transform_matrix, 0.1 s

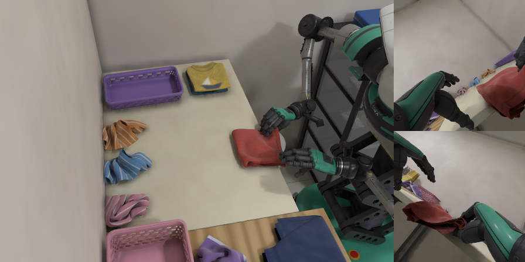R 435 -156 776, 78 36 -52, 47 23 85, 3, tips 15 37 125, 20 55 127, 3 54 127, -13 49 122, -28 49 109. L 431 41 819, 79 -24 -56, -54 16 -83, 96, tips 15 11 123, 21 -104 125, 4 -104 125, -13 -104 121, -28 -102 103. Base. Camera 899 788 1772, -14 -71 -69, -98 20 0
right matrix: -0.423 0.467 0.776 0.435 0.906 0.226 0.358 -0.156 -0.008 0.855 -0.519 0.776; gripper: 0.003; thumb: 0.015 0.037 0.125; index: 0.020 0.055 0.127; middle: 0.003 0.054 0.127; ring: -0.013 0.049 0.122; little: -0.028 0.049 0.109
left matrix: -0.286 -0.539 0.793 0.431 -0.958 0.159 -0.237 0.041 0.002 -0.827 -0.562 0.819; gripper: 0.096; thumb: 0.015 0.011 0.123; index: 0.021 -0.104 0.125; middle: 0.004 -0.104 0.125; ring: -0.013 -0.104 0.121; little: -0.028 -0.102 0.103
base: 0.000 0.000 0.000

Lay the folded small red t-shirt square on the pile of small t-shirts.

right matrix: -0.423 0.471 0.774 0.435 0.906 0.226 0.357 -0.156 -0.007 0.853 -0.523 0.774; gripper: 0.000; thumb: 0.018 0.065 0.114; index: 0.020 0.038 0.120; middle: 0.004 0.045 0.123; ring: -0.013 0.047 0.122; little: -0.027 0.050 0.109
left matrix: -0.266 -0.516 0.814 0.421 -0.964 0.144 -0.224 0.031 -0.001 -0.845 -0.536 0.804; thumb: 0.015 0.010 0.124; index: 0.020 -0.104 0.125; ring: -0.013 -0.105 0.121; little: -0.027 -0.103 0.103
